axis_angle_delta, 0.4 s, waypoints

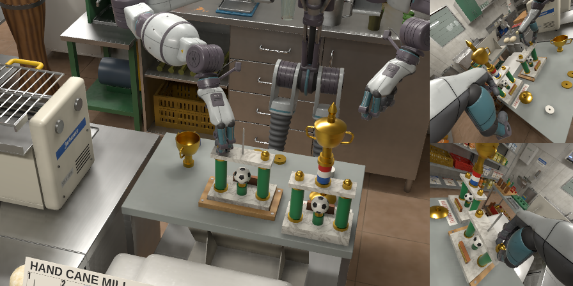R 713 -146 194, 1 -1 -100, 86 51 0, 12, tips 16 42 152, 34 74 154, 10 76 154. L 577 271 284, -1 0 -100, -86 51 1, 29, tips 24 -24 133, 24 -92 135, 9 -54 93. Base. Camera 2157 235 1273, -78 -22 -58, -27 96 0

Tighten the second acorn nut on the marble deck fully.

right position: 0.2 0.0 0.0; rotation: 0.01 -0.01 -1.00 20.9; gripper: 0.0; thumb: 1.3 4.0 -1.9; index: -0.4 -1.9 -0.8; middle: -0.3 -2.1 -1.0
left position: 0.1 0.0 0.0; gripper: 3.0; thumb: 0.0 0.1 0.0; index: 0.0 0.0 0.0; middle: 0.0 0.0 0.0
base: 0.0 0.0 0.0
